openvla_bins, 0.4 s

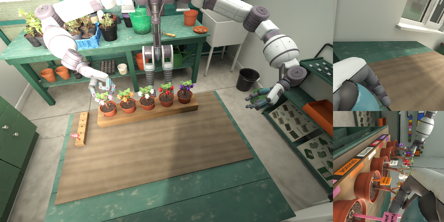R -328 -76 801, 23 97 -10, 97 -22 13, 13, tips 24 35 133, 26 80 135, 9 56 78. L 464 -49 850, -73 27 63, 27 -74 62, 21, tips 21 -29 154, 22 -87 155, 9 -54 93. Base. Camera 733, -1 -64 -76

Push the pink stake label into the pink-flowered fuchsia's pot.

128 130 130 128 128 128 0 128 128 128 128 128 128 128 128 128 128 128 128 128 128 128 45 128 128 128 128 128 128 128 128 128 128 128 128
